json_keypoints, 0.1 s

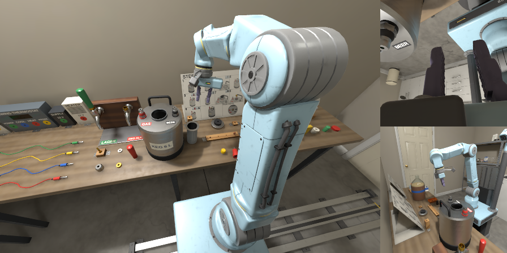R 460 45 314, -21 15 -97, -37 -93 -6, 30. Camera 19 169 633, 67 -13 -73, -19 -98 0
{"arm": {"points": [485.6, 27.5, 430.3, 469.6, 68.4, 315.9, 450.8, 21.7, 312.9]}}

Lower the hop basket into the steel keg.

{"arm": {"points": [491.8, 33.5, 421.2, 473.3, 70.4, 305.7, 455.3, 23.3, 304.6]}}
